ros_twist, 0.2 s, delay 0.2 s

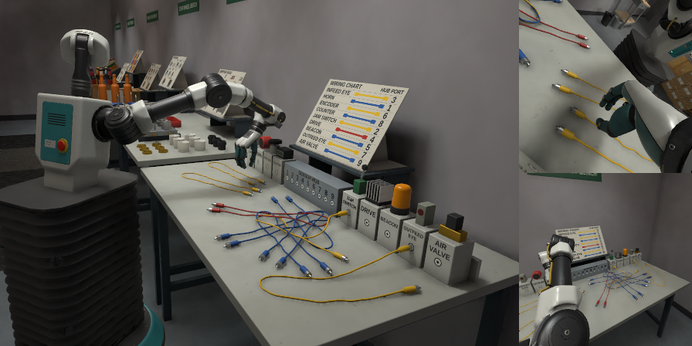R 450 -458 83, 0 0 -100, -90 43 0, 23, tips 16 28 124, 24 66 125, 7 66 125, -10 40 66, -21 39 60. Base. Camera -957 -1131 522, 88 38 -29, 41 -91 3

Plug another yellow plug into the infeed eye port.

twist: {linear: {x: -0.002, y: 0.003, z: 0.001}, angular: {x: 0.00, y: -0.02, z: 0.01}}
gripper: {position: 0.023}
thumb: {thumb_x: 0.000, thumb_y: 0.000, thumb_z: 0.000}
index: {index_x: 0.000, index_y: 0.000, index_z: 0.000}
middle: {middle_x: 0.000, middle_y: 0.000, middle_z: 0.000}
ring: {ring_x: 0.000, ring_y: 0.000, ring_z: 0.000}
little: {little_x: 0.000, little_y: 0.000, little_z: 0.000}
cmd_vel: {linear: {x: 0.000, y: 0.000}, angular: {z: 0.00}}
